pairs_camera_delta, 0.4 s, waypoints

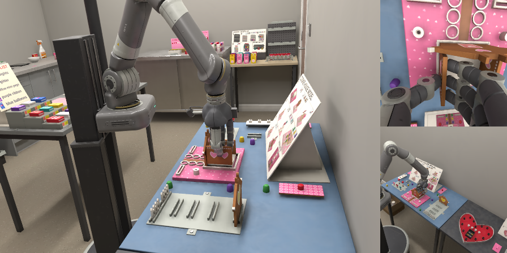R 104 76 1084, 11 89 44, 27 -45 85, 2, tips 0 -15 175, 30 10 178, 0 11 178, -30 11 178. Base. Camera 546, -9 -93 -34

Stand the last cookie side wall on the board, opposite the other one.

position x=+0 y=+9 z=+5 rotation rx=+0.1 ry=+0.0 rz=+0.0 grip=-2 thumb thumb_x=+0 thumb_y=+12 thumb_z=-5 index index_x=+0 index_y=-6 index_z=-2 middle middle_x=+0 middle_y=-7 middle_z=-2 ring ring_x=+0 ring_y=-7 ring_z=-2 | base forward=+0 left=+0 turn_left=+0.0
